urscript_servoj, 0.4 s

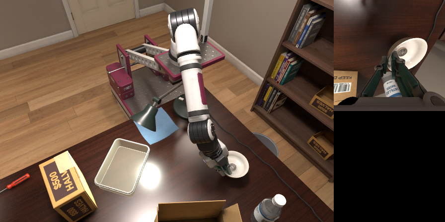R joints 40 54 16 74 17 48 -41, 940 -250 828, 31 32 -90, -4 95 32, 9. Torso joints 328. Camera 1156 -636 1640, -54 34 -77, 53 85 0
servoj([0.6980, 0.9484, 0.2812, 1.2877, 0.2979, 0.8406, -0.7206])
rq_move(235)
set_torso([0.328])

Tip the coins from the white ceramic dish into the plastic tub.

servoj([0.7545, 0.9719, 0.2723, 1.2048, 0.2826, 0.9267, -0.7592])
rq_move(255)
